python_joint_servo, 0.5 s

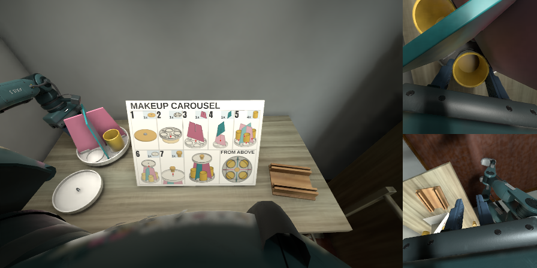R joints 103 93 -101 119 -75 89 -79, 317 -377 241, -7 25 -97, -97 -25 0, 25. L joints 64 72 -87 45 -65 76 -117, 392 618 83, 2 -27 -96, -99 -11 1, 57. Torso joints 461. Base. Head 19 48. Camera 104 26 587, 63 22 -74, 33 -95 0
right.servo_j([1.795, 1.630, -1.767, 2.076, -1.315, 1.556, -1.375])
right.gripper.move(0.025)
left.servo_j([1.112, 1.262, -1.514, 0.786, -1.139, 1.328, -2.049])
left.gripper.move(0.057)
torso.move(0.461)
base.move(0.000, 0.000, 0.000)
head.move(0.331, 0.838)

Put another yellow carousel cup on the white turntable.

left.servo_j([1.112, 1.262, -1.513, 0.787, -1.139, 1.327, -2.048])
left.gripper.move(0.062)
head.move(0.333, 0.837)
